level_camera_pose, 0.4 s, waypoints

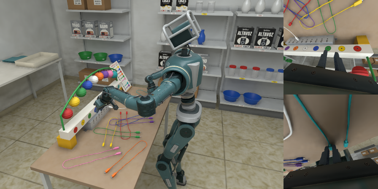R 139 868 1557, 38 82 -43, 75 0 66, 11. L -281 683 1103, -44 82 36, -63 0 -77, 23. Base. Camera 890, 0 46 89, 100 1 0
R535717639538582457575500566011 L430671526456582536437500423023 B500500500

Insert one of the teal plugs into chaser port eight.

R527707637529582450586500550000 L430670526 B499500500
